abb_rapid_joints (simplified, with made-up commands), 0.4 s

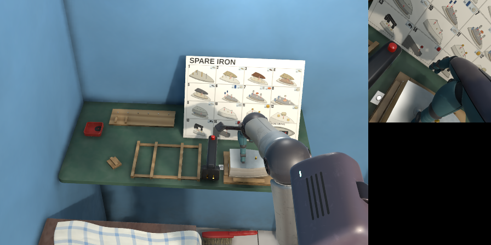R joints -12 15 -45 110 2 24 14, 480 -236 916, 0 0 -100, 71 -70 0, 96, tips 16 -13 123, 24 106 124, 6 107 126, -10 40 66, -21 39 60. Torso joints 545. Base. Camera -202 623 2014, 56 -48 -67, -66 -75 0
MoveAbsJ [-12.0,15.0,-44.8,109.6,2.4,23.8,14.0], v10, fine, tool0;
g_MoveTo 96.0;
Set_thumb [15.7,-12.6,122.9];
Set_index [23.6,106.1,124.2];
Set_middle [6.0,106.8,125.6];
Set_ring [-9.6,39.9,65.9];
Set_little [-21.0,38.7,60.0];
Set_torso [544.8];
Set_base [0.0,0.0,0.0];

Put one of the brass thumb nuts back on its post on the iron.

MoveAbsJ [-8.6,16.9,-42.4,107.7,5.2,23.6,11.5], v40, fine, tool0;
Set_thumb [15.6,-12.6,123.2];
Set_index [23.5,106.6,124.2];
Set_middle [5.9,107.3,125.5];
Set_ring [-9.6,39.9,65.7];
Set_little [-20.8,38.7,60.0];
